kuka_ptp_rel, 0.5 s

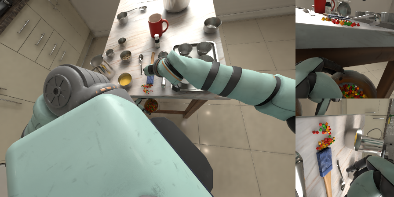R joints 99 -1 -78 93 -140 52 137, 306 307 861, 54 45 -71, -72 68 -13, 61, tips 13 -11 103, 13 89 104, 5 37 63. L joints -61 14 -7 134 118 -8 -41, 187 238 700, 53 -61 -59, -75 -67 2, 76, tips 14 7 104, 17 -83 105, 3 -80 106. Torso joints 156. Head 52 60. Camera 150 54 1242, 9 39 -92, 76 -62 -19

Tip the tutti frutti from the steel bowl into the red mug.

R: PTP_REL {A1 -1.70, A2 -2.33, A3 -0.34, A4 -1.21, A5 0.92, A6 -2.05, A7 7.19}
R: GRIP(60.5)
L: PTP_REL {A1 0.12, A2 0.01, A3 -0.05, A4 -0.18, A5 -0.04, A6 0.05, A7 -0.01}
L: GRIP(60.8)
L: SET_thumb({thumb_x -1.4, thumb_y 0.1, thumb_z 0.0})
SET_torso({t1 0.8})
